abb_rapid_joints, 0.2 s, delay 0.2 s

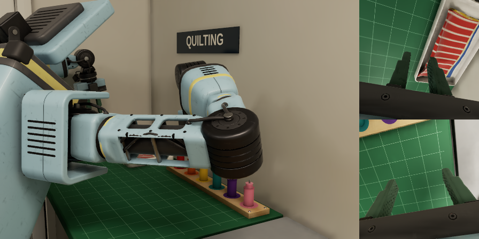R joints 120 95 -61 134 99 -105 77, 343 -427 159, 11 -8 -99, -60 -80 0, 71. L joints 142 21 -94 61 -79 89 -82, 672 149 196, 15 -9 -98, 83 -54 17, 28. Torso joints 279. Base. Camera -527 -767 418, 90 41 -17, 42 -91 0
T_ROB_R: MoveAbsJ [119.7,94.8,-61.0,134.4,99.4,-104.6,76.8], vmax, fine, tool0;
T_ROB_R: g_MoveTo 71.1;
T_ROB_L: MoveAbsJ [141.7,20.9,-94.1,61.2,-78.8,89.4,-82.3], vmax, fine, tool0;
T_ROB_L: g_MoveTo 27.7;
Set_torso [279.2];
Set_base [0.0,0.0,0.0];

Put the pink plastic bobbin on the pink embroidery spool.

T_ROB_R: MoveAbsJ [121.5,93.1,-57.9,137.0,104.0,-107.9,81.9], vmax, fine, tool0;
T_ROB_R: g_MoveTo 80.1;
Set_base [0.1,0.0,0.0];
